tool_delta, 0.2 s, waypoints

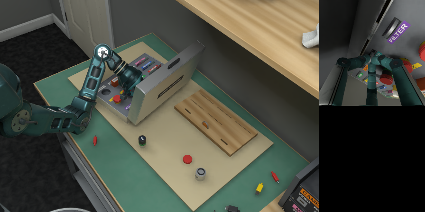R -56 966 934, 39 91 16, -70 18 69, 2, tips 0 -13 152, 6 3 150, -7 4 152. Base. Camera 1900, 1 75 67, 100 -1 0

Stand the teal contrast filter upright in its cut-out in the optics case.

R502499505500500500498t501510495i494493496m506496496 B500500500
